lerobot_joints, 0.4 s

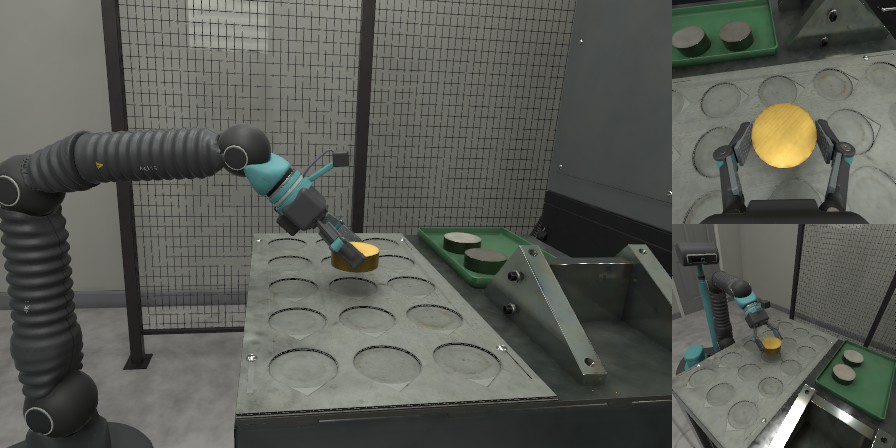R joints 63 -6 90 12 49 164, 334 -469 960, 46 -59 -66, -78 -62 0, 75. Torso joints 155. Camera -258 -866 1196, 78 57 -26, 60 -80 4
{"j1.pos": 63.4, "j2.pos": -6.4, "j3.pos": 90.3, "j4.pos": 11.6, "j5.pos": 48.7, "j6.pos": 164.3, "grip.pos": 79, "t1.pos": 154.9}

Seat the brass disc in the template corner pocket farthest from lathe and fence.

{"j1.pos": 67.0, "j2.pos": -9.2, "j3.pos": 92.7, "j4.pos": 11.1, "j5.pos": 48.5, "j6.pos": 165.1, "grip.pos": 68, "t1.pos": 155.2}
